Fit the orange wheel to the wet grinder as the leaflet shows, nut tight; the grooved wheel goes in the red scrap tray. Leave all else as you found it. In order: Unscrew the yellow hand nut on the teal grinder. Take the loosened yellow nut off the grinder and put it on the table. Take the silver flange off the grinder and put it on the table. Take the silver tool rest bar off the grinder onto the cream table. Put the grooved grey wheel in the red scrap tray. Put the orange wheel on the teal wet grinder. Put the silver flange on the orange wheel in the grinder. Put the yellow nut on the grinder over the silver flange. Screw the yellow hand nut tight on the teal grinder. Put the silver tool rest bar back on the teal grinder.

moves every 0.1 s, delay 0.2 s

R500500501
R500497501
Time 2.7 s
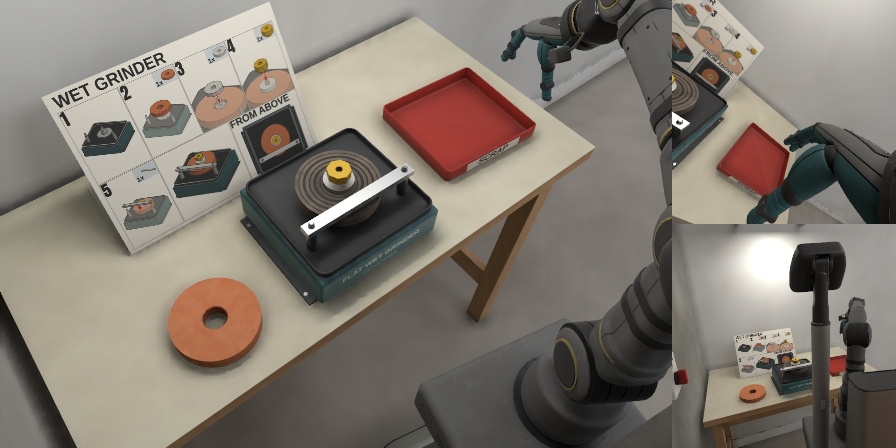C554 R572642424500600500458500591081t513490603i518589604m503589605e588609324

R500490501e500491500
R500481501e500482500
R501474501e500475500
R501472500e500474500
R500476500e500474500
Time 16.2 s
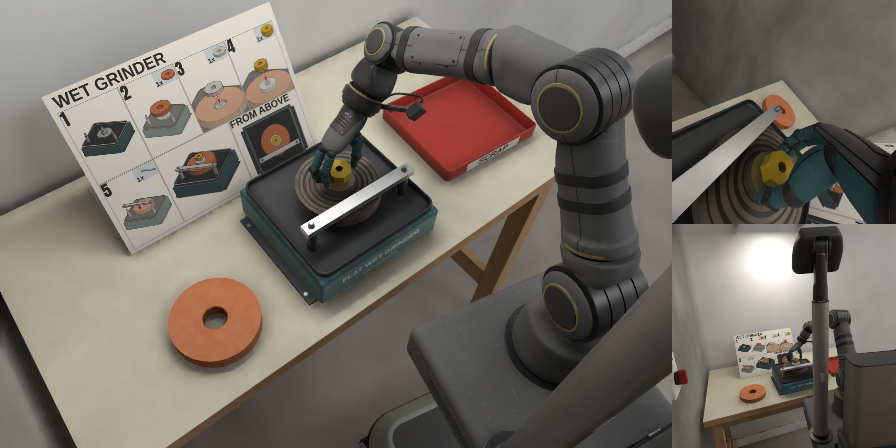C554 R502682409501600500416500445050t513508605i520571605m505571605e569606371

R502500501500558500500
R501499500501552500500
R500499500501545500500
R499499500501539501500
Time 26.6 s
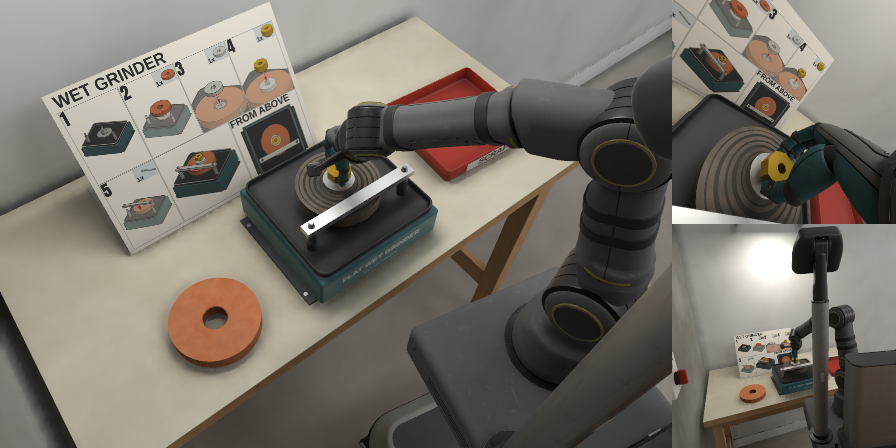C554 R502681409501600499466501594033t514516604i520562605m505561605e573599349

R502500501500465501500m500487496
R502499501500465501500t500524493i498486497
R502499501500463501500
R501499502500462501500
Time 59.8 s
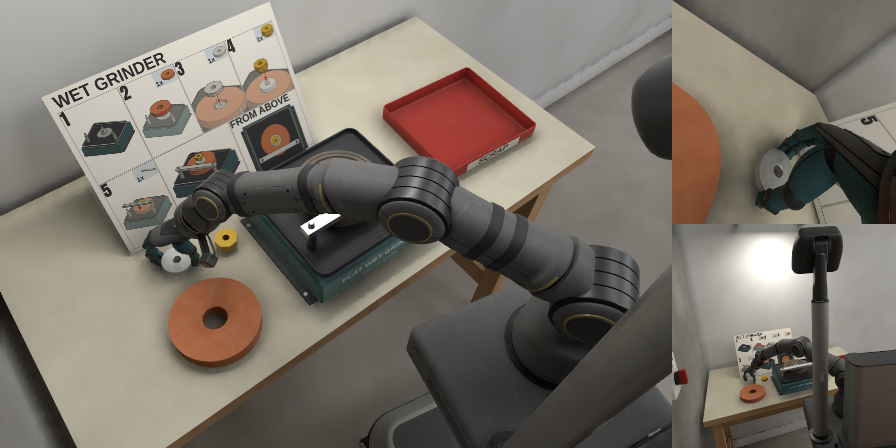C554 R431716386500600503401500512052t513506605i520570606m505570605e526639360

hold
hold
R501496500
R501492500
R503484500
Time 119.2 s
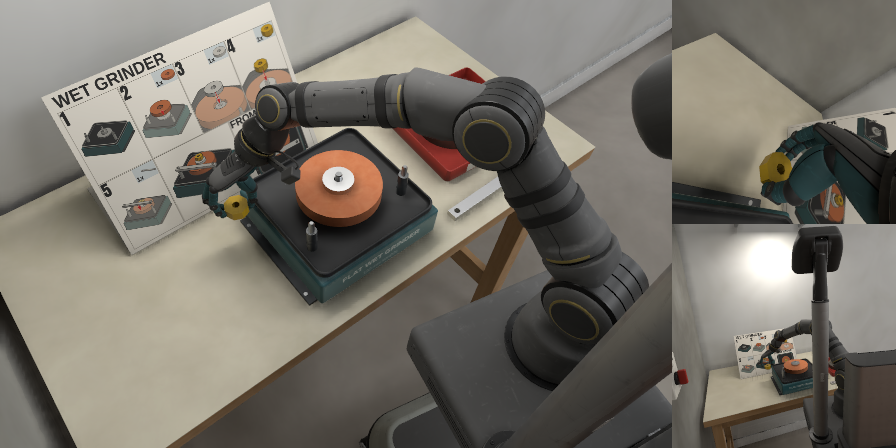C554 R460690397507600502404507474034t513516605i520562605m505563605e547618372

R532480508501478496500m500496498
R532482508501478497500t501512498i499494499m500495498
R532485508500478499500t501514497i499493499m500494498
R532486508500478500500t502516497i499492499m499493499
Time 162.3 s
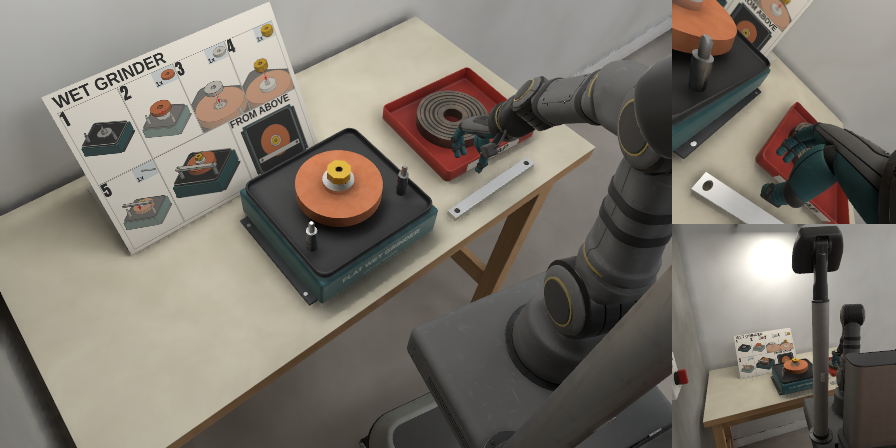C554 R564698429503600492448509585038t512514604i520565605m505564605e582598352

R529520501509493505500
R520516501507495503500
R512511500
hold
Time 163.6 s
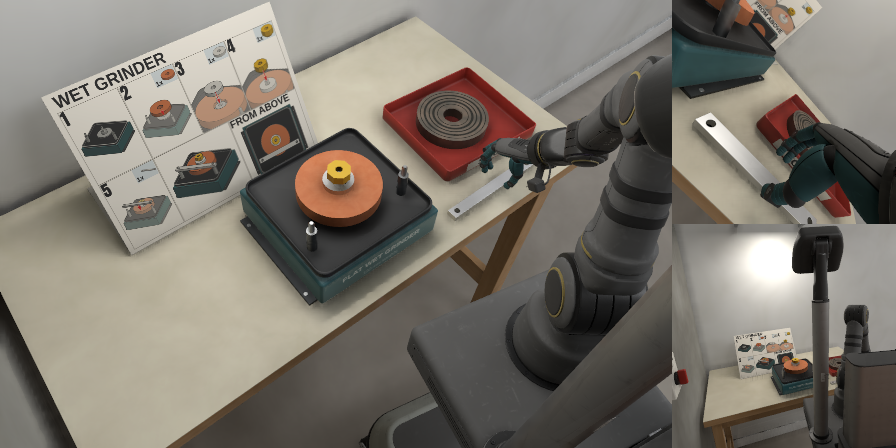C554 R578708429496600505439493579038t512514604i520565605m505564605e586601362

hold
hold
R500502501
R500505501
R500509501
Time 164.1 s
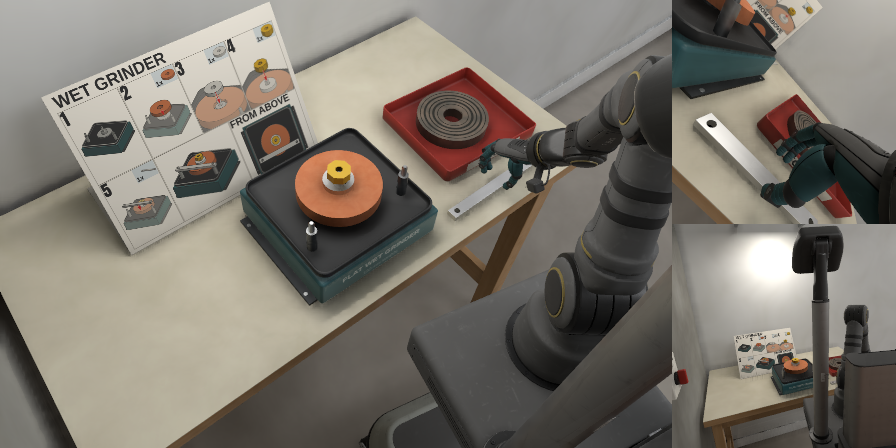C554 R577708429496600505439493579038t512514604i520565605m505564605e586601363

R500513501500499500500
R500515501
R500515500
R500512500
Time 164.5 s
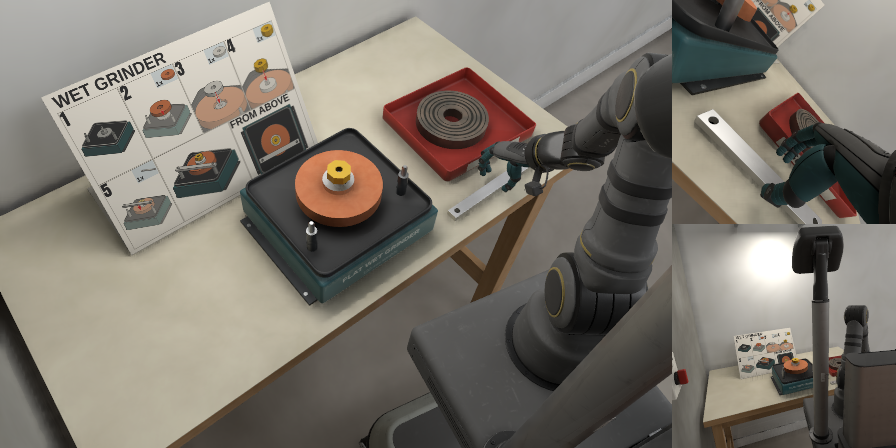C554 R577711429496600505438493578038t512514604i520565605m505564605e586602365

R500508500t500503500i500497500m500498500
Rt500509500i500492500m500492500
R500502501t500512500i500489500m500489500
Rt501509498i500496499m500496499
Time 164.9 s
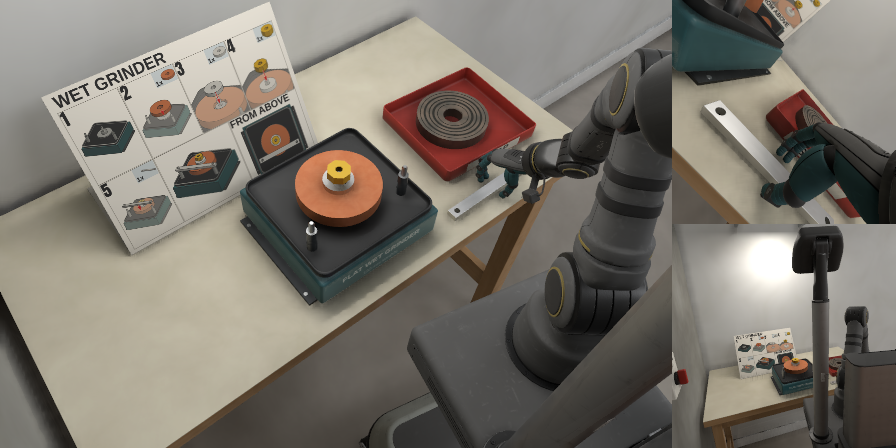C554 R577715429496600505438493578037t512514604i520564605m505564605e587603369

Rt501500500i500499500m500499500
Rt500501500i500499500m500499500
Rt502516496i499490498m500491498
Rt504530487i498483495m499485494
Rt505536481i497481492m499482491
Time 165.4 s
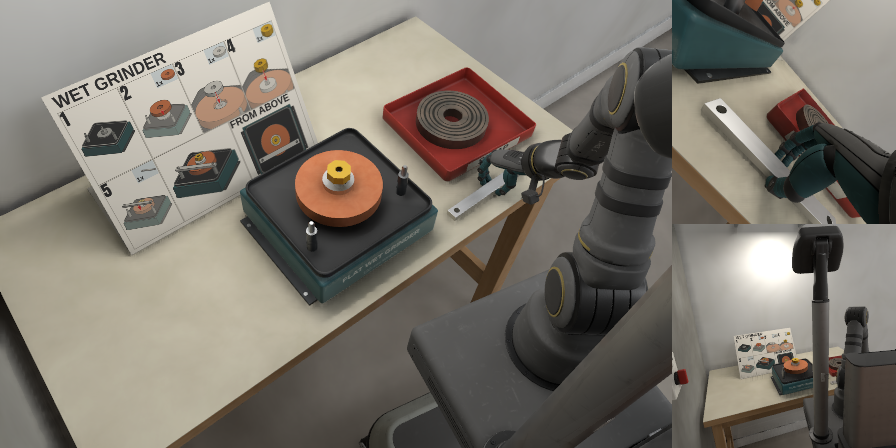C554 R577716430496600505438493578021t513523604i520556605m505557605e587604370

R500500500t504532483i497483493m499484492
Rt504531485m499484493
Rt503528487i499484494m499485493
R500499500t503525489i499485495m499487494
R500496500t502522491i499488496m499489495
R500490500t502519493i499489497m499490496
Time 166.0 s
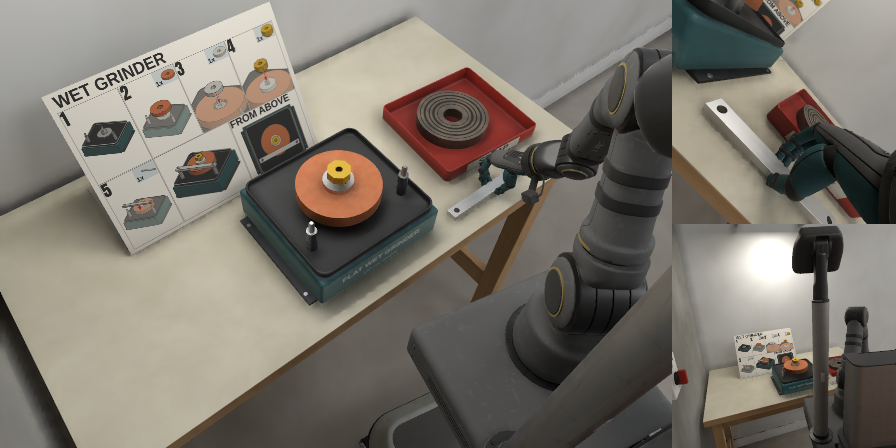C554 R577716430496600505438493578016t513526604i520554605m506554605e587604370

R500482500t502517494i499490497m499491497
R500476501t502516494i499491497
R500476501t502515495m499492497
R500480501
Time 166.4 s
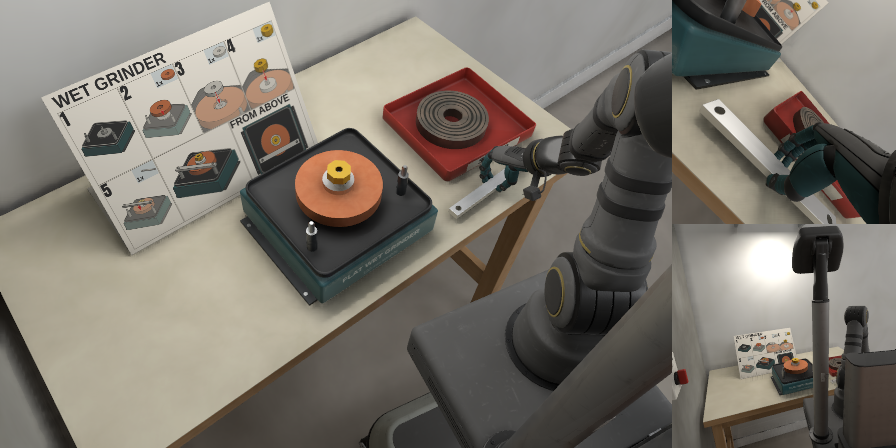C554 R577712429496600505438493578017t513525604i520554605m505555605e586602367

Rt502517495m500492497
Rt502519493i498491497m500491496
R500498500t502521493i498490497m500490496
hold
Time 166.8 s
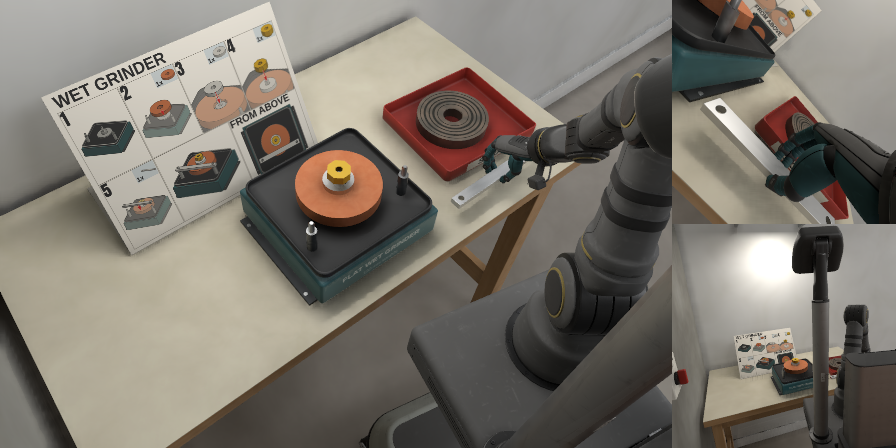C554 R577706429496600505438493578017t513525604i520554605m505554605e586600361

Rt502522492i499489497
R500499501t502521492
R497498503
R493495506t502519493i498490497
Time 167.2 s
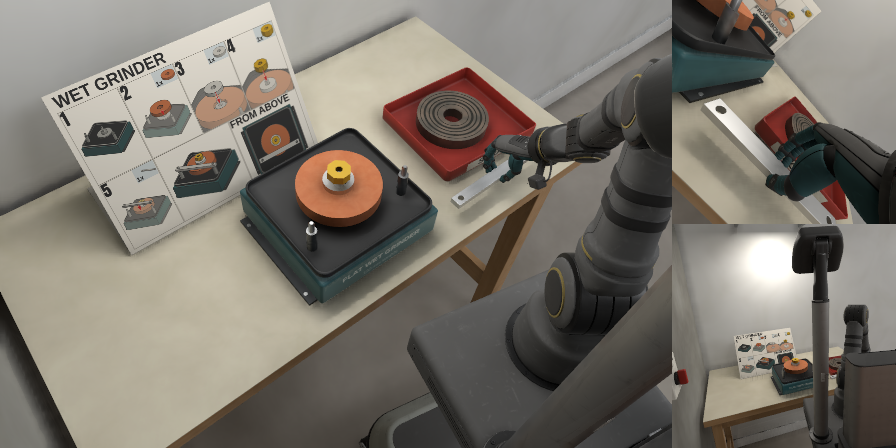C554 R577706429496600505438493578017t513525604i520554605m506554605e586600361

R485491510t502518494i498491497m499491497
R478486514t502517494
R470481519t502517495m499492497
R463477523t501516495i499492498
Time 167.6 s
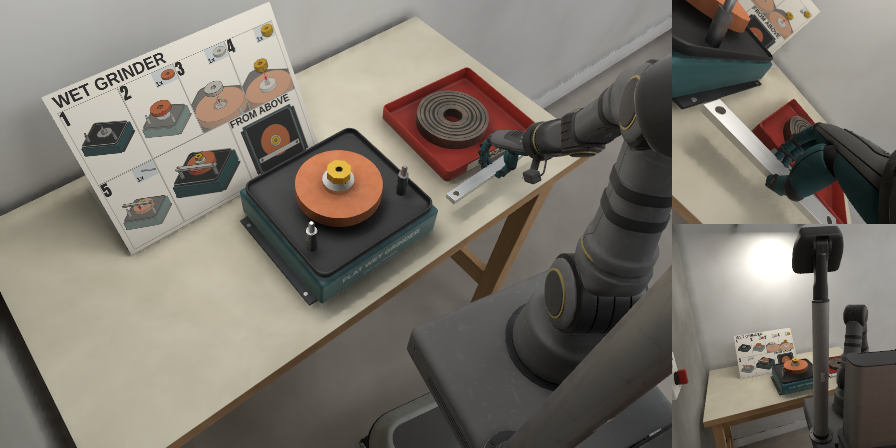C554 R574704432496600505438494578017t513525604i520554605m506554605e585600360

R457474526
R454472526t501515495m500493497
R451471524
R449471521
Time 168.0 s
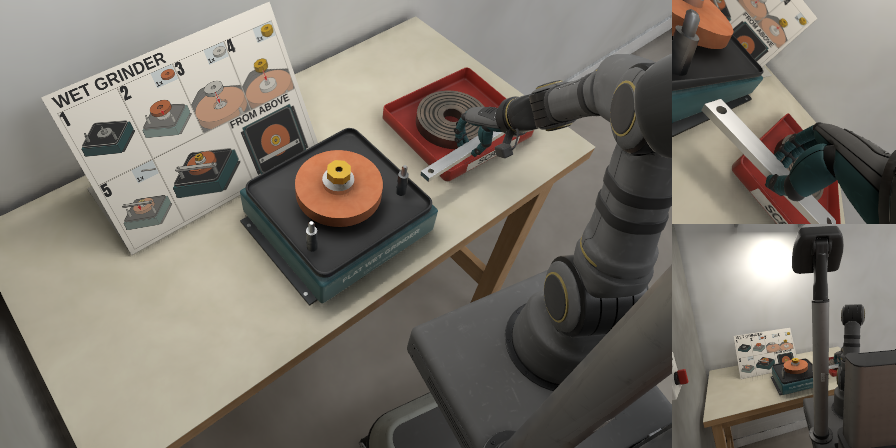C554 R561696439496600505438494578017t513524604i519554606m505554605e583600360

R448472517
R447473511500501501500
R447474504
R448474495
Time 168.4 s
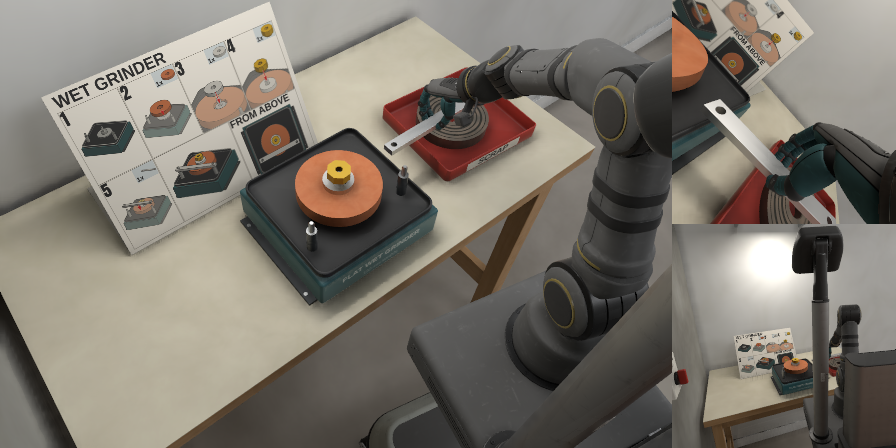C554 R544687446496600505438494578017t513524604i519554606m506554605e579600360

R450476485
R454478475
R460481465
R467484457
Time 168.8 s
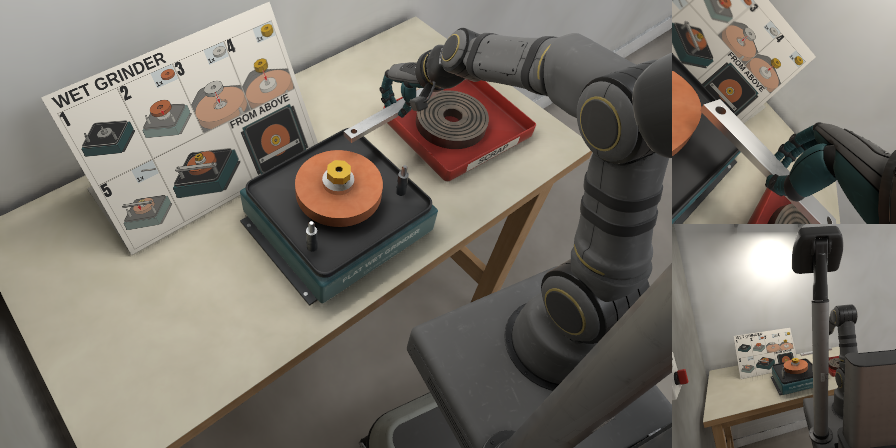C554 R525678444496600505438493578017t513524604i519554606m506554605e575600359

R474489451
R480492446500501500500
R486496443
R490499442
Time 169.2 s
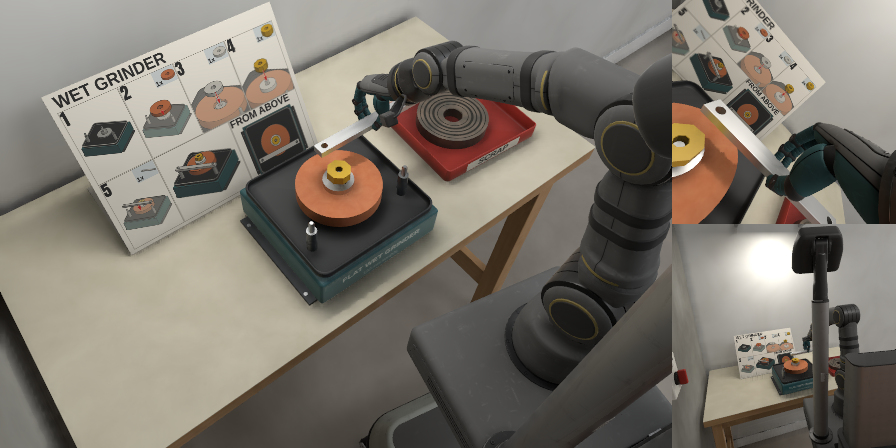C554 R514673428496600506438493578017t513524604i519554606m506554605e577598350

R494503445
R497506451
R499508461
R499509470
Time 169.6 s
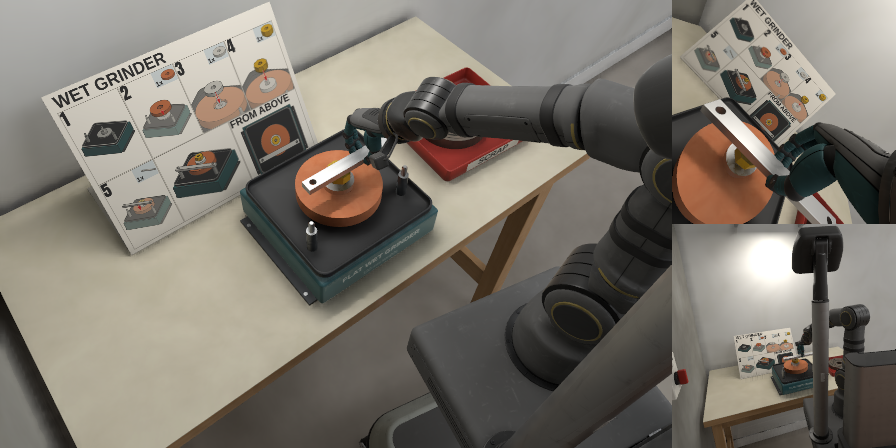C554 R511673409496600506439493579017t513524604i519554606m506554605e585597341

R500509481
R500508490
R500505496
R500502499
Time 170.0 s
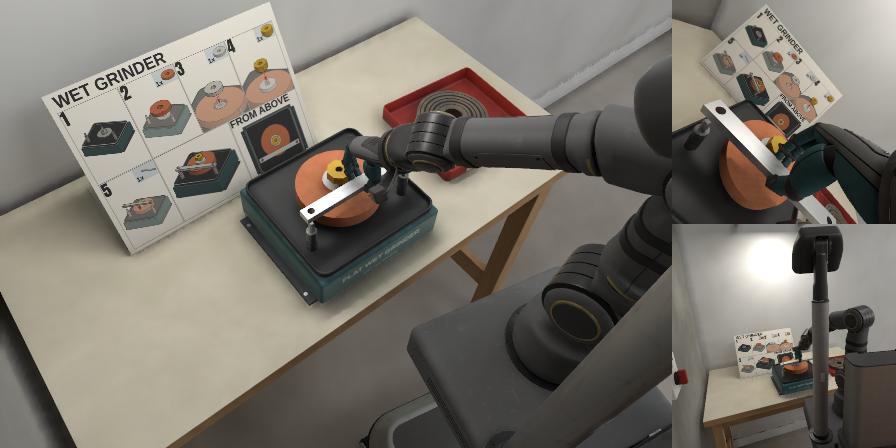C554 R510677398496600506439493579017t513524604i519554606m506554605e588597336

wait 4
R501499501
hold
hold
hold
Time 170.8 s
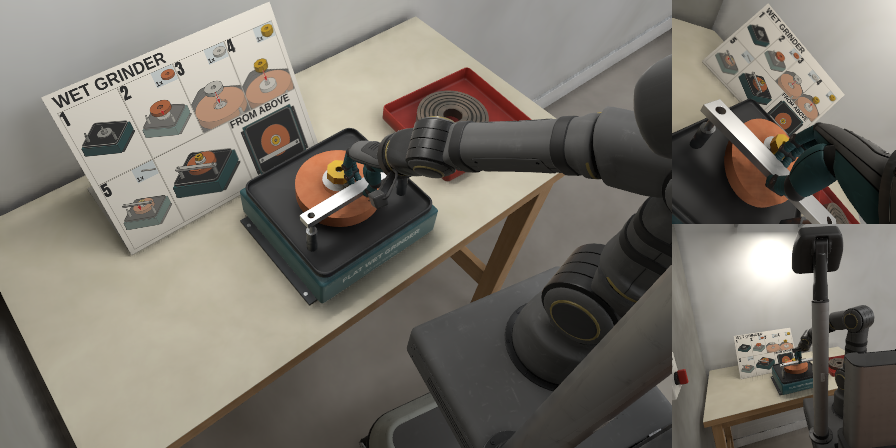C554 R510678398496600505439493579017t513524604i519554606m506554605e588597336

R500500501
R500502501
R500503501
R500503501
R500503501
R501503501
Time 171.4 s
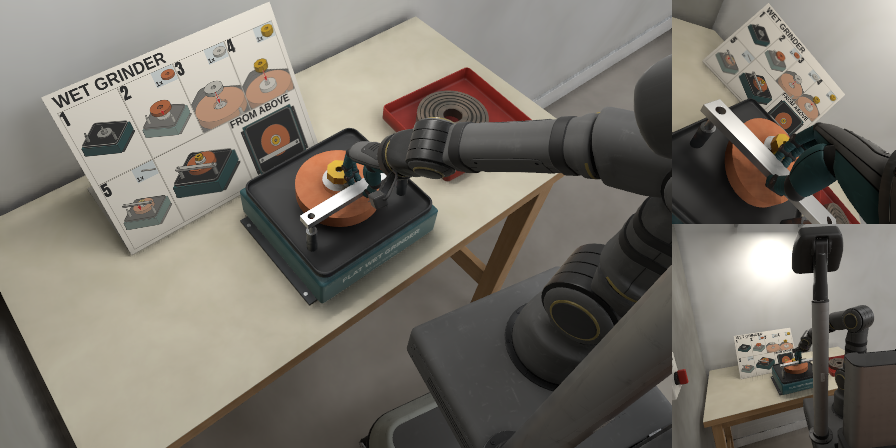C554 R510678398496600506439493579017t513524604i519554606m506554605e588597336

R501504501
R501504501
R500504500
R500504500
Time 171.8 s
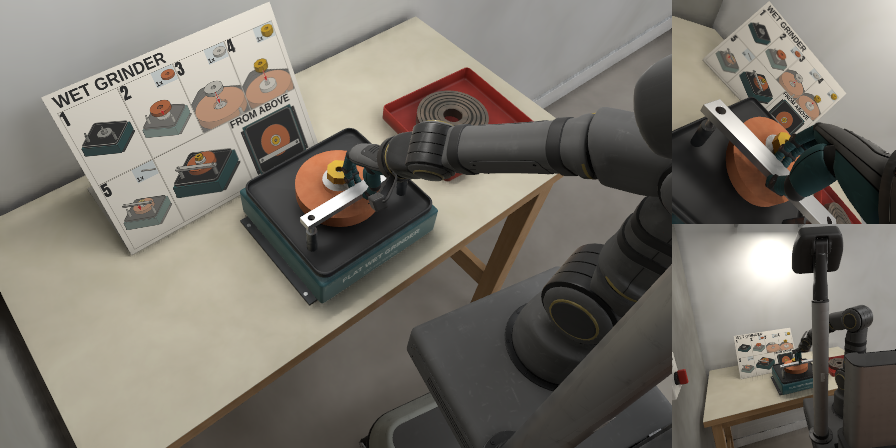C554 R510679398496600506439493579017t513524604i519554606m506554605e587597336

hold
hold
hold
hold
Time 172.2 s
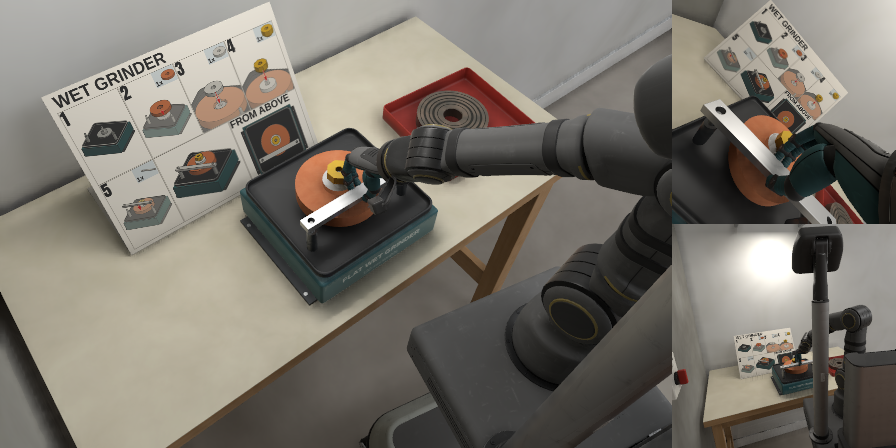C554 R510681398496600506439493579017t513524604i519554606m506554605e586597337

R500501501
R500503501
R501506501
R501509501t501512497i500494498m499494498
R500509501t500504499i500498499m500498499
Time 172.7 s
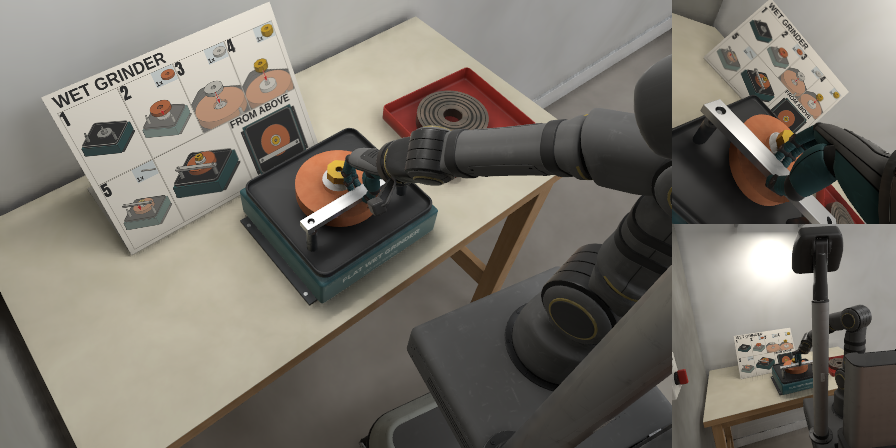C554 R510682398496600505439493579017t513524604i519554606m506554605e586597337

R500507501t500499500i500501500m500501500
Rt500499500i499502500
Rt500499500i500502500m500503500
R500501501501500501500t500498500i500502500m500503500
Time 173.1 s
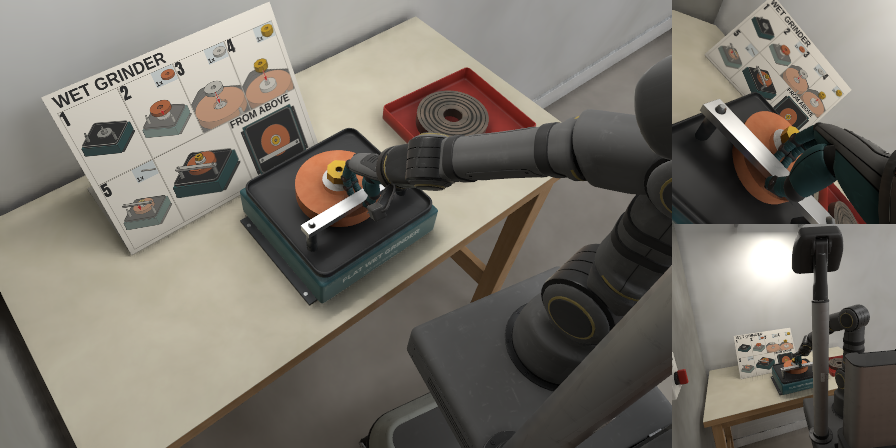C554 R510684398496600506439493579020t513522604i520555605m505554605e584597338

R500500501503500502500t500496500i500504500m500506500
R500500501504500503500t500497500m500506500
R500499501504500503500m501507500
hold
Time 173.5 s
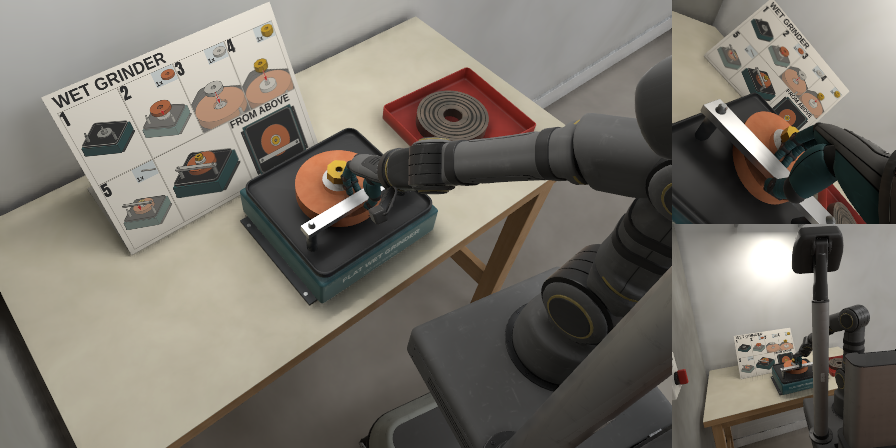C554 R510685398494599508439490579025t512520604i520559605m505556605e584597337

R500500501501500501500m501507501
hold
Rm500506501
R499500502m500506501
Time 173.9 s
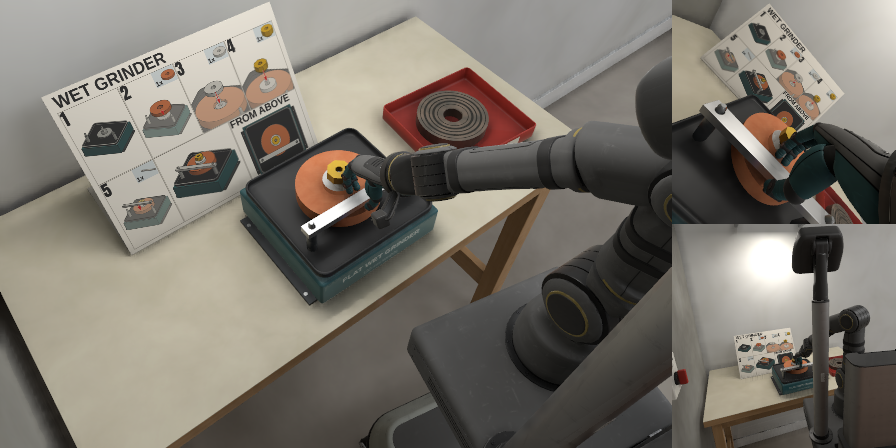C554 R511684397492599511440486578028t512519604i519560605m506559604e584597335

hold
R499497502m500506501
R499494502
R499487503m500507502
R499481503498500499500t500497500i500503500m500509501
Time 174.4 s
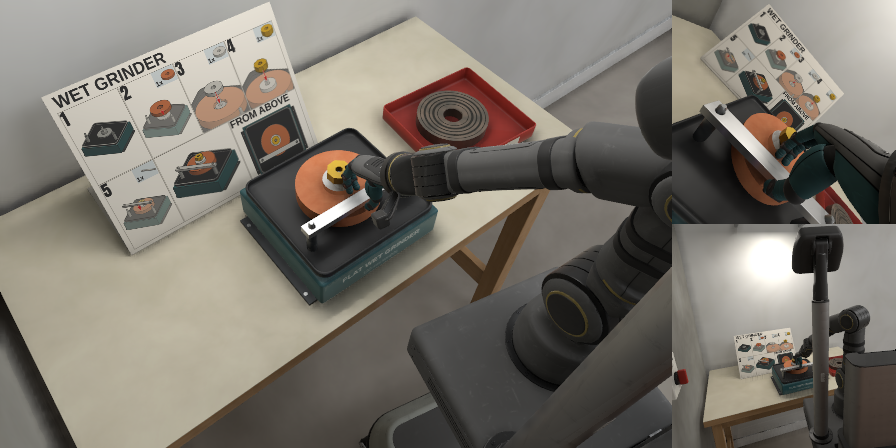C554 R511684397492599511440486578028t512519604i519560605m506559605e584597335

R498473504495500497500t500492500i500509500m500515500
R498468504492500494500t500486500i500513500m500513499
R497464505488500491500t500487500i500512500m500508500
R495461506485500489500m500502500
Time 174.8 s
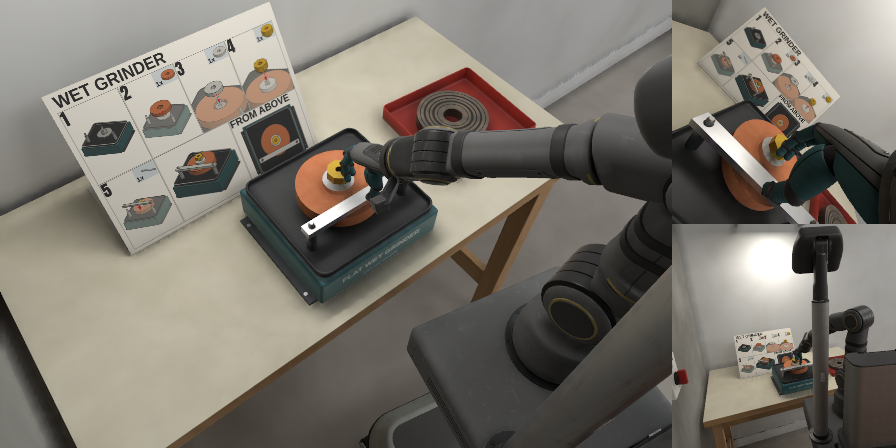C554 R510677398493599508440489579042t512514604i520566606m506572606e588597335

R494459507483499487500
R494459508482499487500
R495462507483499488500
R496467506486499489500
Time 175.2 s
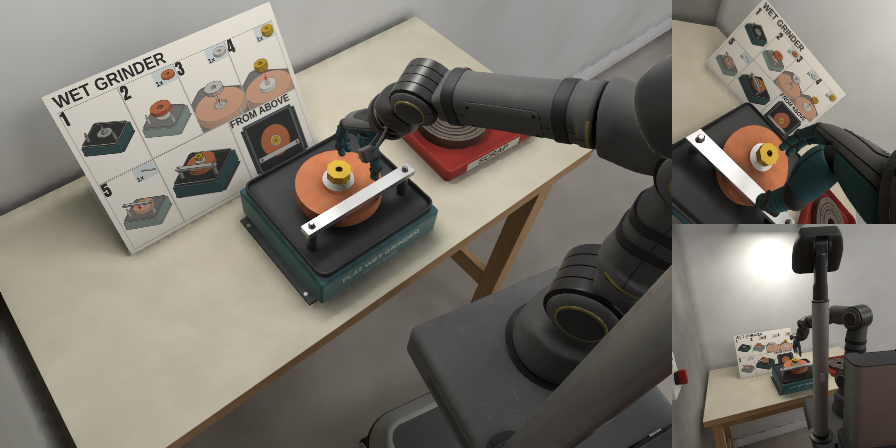C554 R509663400507599491440511579060t512503604i520575606m506576605e587597340

R497475505489500492500
R498483503492500494500
R499491502
hold
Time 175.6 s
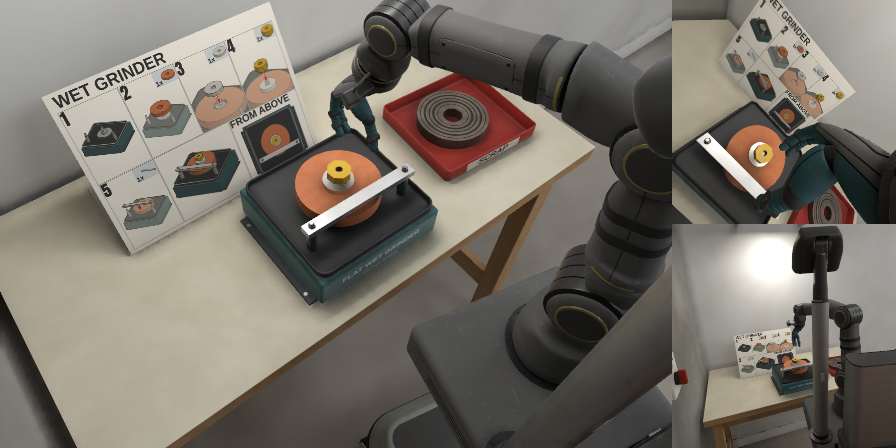C554 R508653401519595475442531575060t512503604i520575606m506576605e579597346

hold
hold
hold
hold
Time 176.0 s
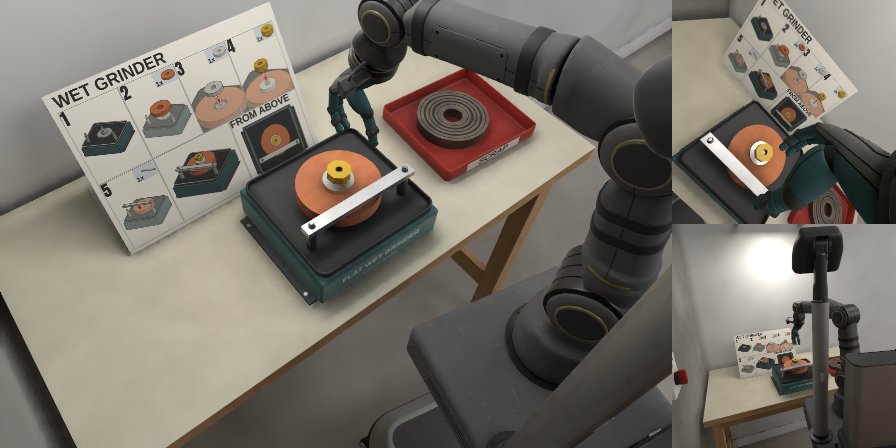C554 R508651401521594473443534574060t512503604i520575606m506576605e576598347

hold
hold
hold
R501499501
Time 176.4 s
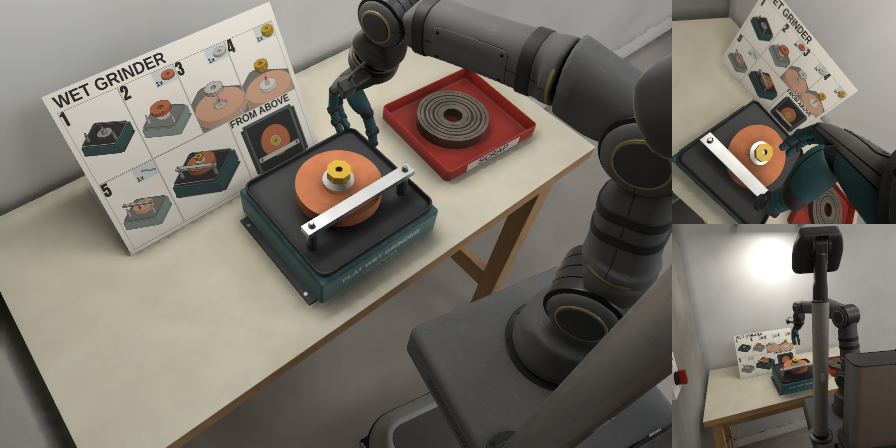C554 R508651401521594473443534574060t512503604i520575606m506576605e576598347

hold
hold
hold
hold
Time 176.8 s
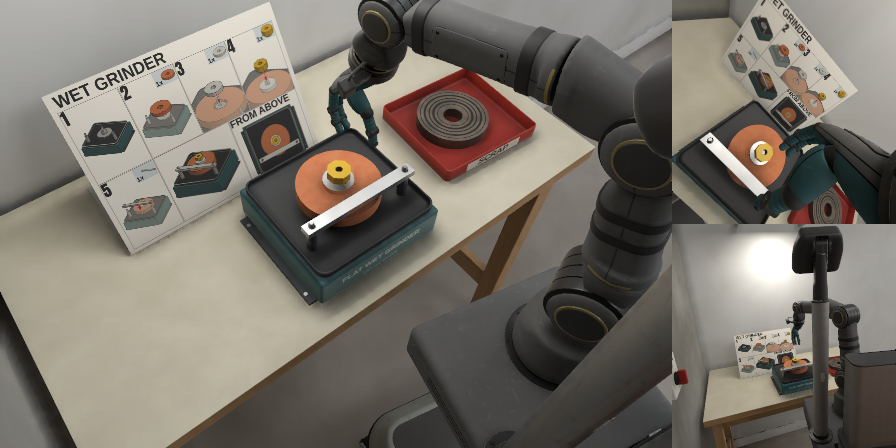C554 R508651401521594473443534574060t512503604i520575606m506576605e576598347

done
